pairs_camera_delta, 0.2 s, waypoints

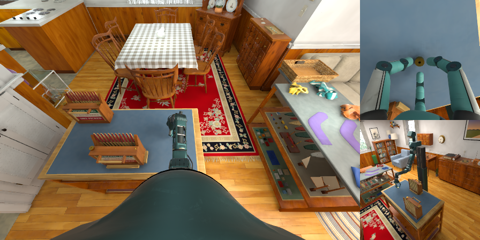R -39 87 912, 0 59 80, 51 69 -51, 35, tips 0 -26 152, 22 13 152, -22 13 153. Base. Camera 1692, 0 -59 -81

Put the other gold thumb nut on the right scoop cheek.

position x=-1 y=+6 z=+11 rotation rx=+0.5 ry=+0.0 rz=+0.0 grip=+1 thumb thumb_x=+0 thumb_y=+0 thumb_z=+0 index index_x=+0 index_y=+0 index_z=+0 middle middle_x=+0 middle_y=+0 middle_z=+0 | base forward=+0 left=+0 turn_left=+0.0
